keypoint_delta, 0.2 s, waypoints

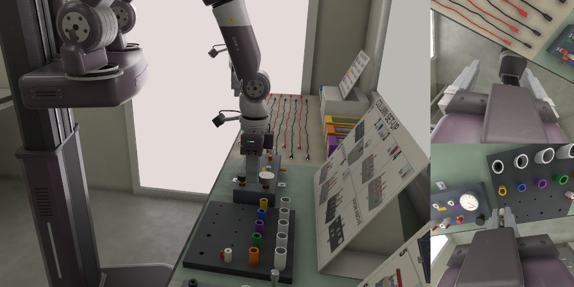R 88 406 776, 0 100 -1, -22 -1 -98, 14. L 75 314 1265, 0 100 0, 6 0 -100, 94. Base. Camera 1297, 0 38 92, 100 1 0

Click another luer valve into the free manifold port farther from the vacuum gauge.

R540490589497500488503500516 L500500500500500500500500500 B501501500
